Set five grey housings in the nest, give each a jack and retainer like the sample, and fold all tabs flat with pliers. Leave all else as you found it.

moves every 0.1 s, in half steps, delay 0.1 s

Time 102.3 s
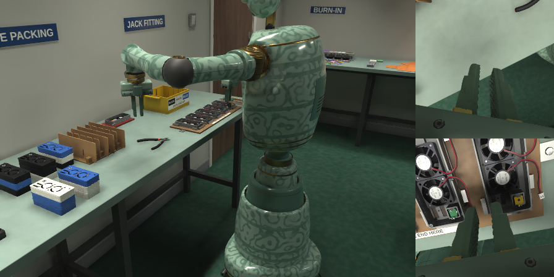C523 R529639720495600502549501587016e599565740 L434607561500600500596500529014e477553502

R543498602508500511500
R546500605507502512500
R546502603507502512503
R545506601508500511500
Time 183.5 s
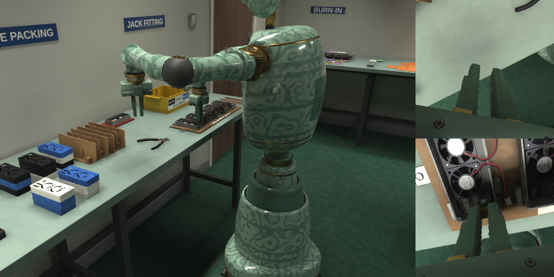C523 R489642645500600500548500587010e527575706 L434607561500600500596500529014e477553502

hold
R501502502
R503506500
R503510500500502500500
R502510499
R500508500
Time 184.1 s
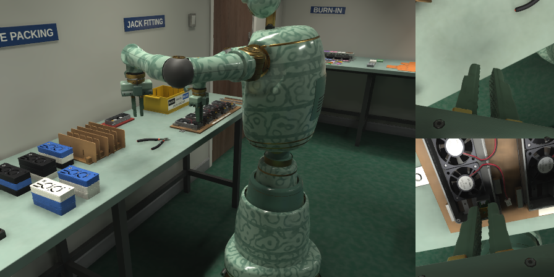C523 R489644645500600500549500587010e527576706 L434607561500600500596500529014e477553502

R498504501
R498504501
hold
R502502499
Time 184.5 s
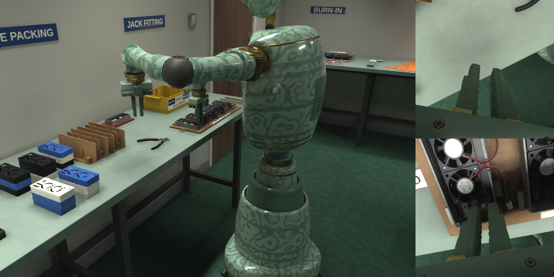C523 R489645645500600500549500587010e527576706 L434607561500600500596500529014e477553502

hold
hold
R501500502
hold
hold
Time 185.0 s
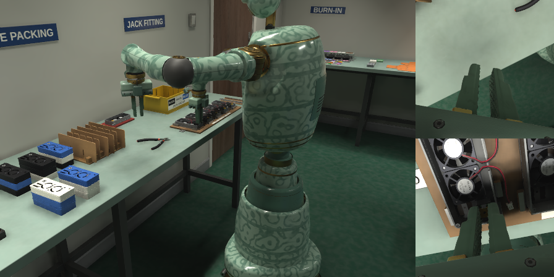C523 R489646645500600500549500587010e527577706 L434607561500600500596500529014e477553502

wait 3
R502498499
hold
R500498500500500500510
R500498500500500500506
hold
hold
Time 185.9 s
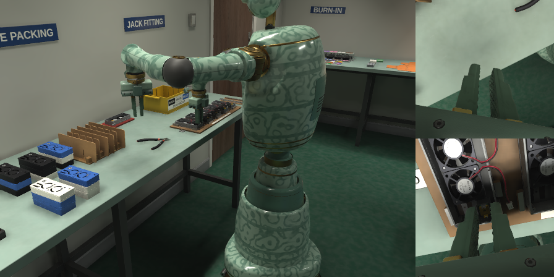C523 R489645645501600500549499587016e527576706 L434607561500600500596500529014e477553502

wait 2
R500496500
R500492500500500500503
R501484502500496500500
R501478502499488498514
R500472503498474494500
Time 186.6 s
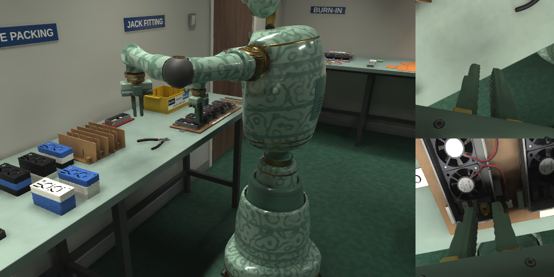C523 R489644645501600500548499588019e527575706 L434607561500600500596500529014e477553502

R498466507497458490518
R497462510498448487500
R498462511496442485518
R497462512498440484500
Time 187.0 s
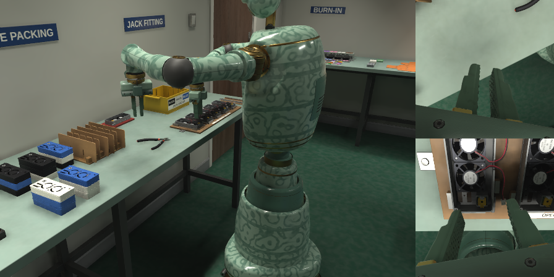C523 R489637647507600500522499598051e526568706 L434607561500600500596500529014e477553502

R497462512501440484517
R495462514502438483500
R496464515504440485517
R496464515506440485500
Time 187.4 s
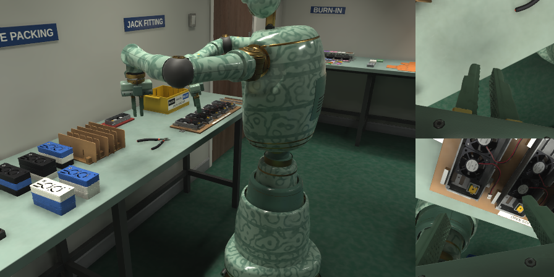C523 R488629650518598505477499597086e522558702 L434607561500600500596500529014e477553502

R496466515508444487507
R496474511506458491500
R496482508504472492500
R499492506502486496500
